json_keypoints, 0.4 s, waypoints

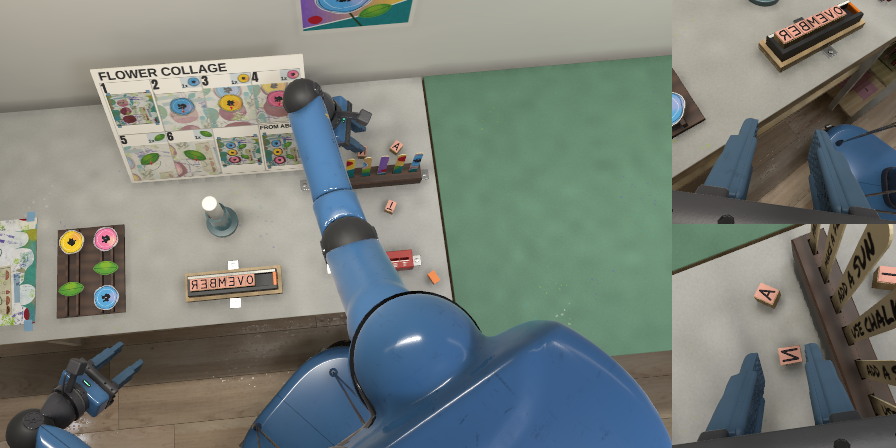R 429 -575 92, -39 -31 -87, -59 80 -2, 36. L 477 89 114, 1 -73 -68, -100 -2 0, 44. Base. Camera 132 -147 1383, 16 -19 -97, -76 -64 0
{"right": {"points": [475.8, -538.0, 196.2, 445.3, -597.7, 92.8, 412.1, -552.8, 91.8]}, "left": {"points": [475.4, 176.6, 195.8, 445.0, 88.3, 114.0, 508.8, 89.3, 114.1]}, "base": [0.0, 0.0, 0.000]}

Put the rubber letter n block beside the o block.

{"right": {"points": [468.0, -542.3, 135.7, 436.9, -601.5, 32.3, 403.3, -556.9, 31.9]}, "left": {"points": [475.0, 176.5, 196.0, 444.6, 88.2, 114.2, 508.4, 89.2, 114.3]}, "base": [0.0, 0.1, 0.001]}
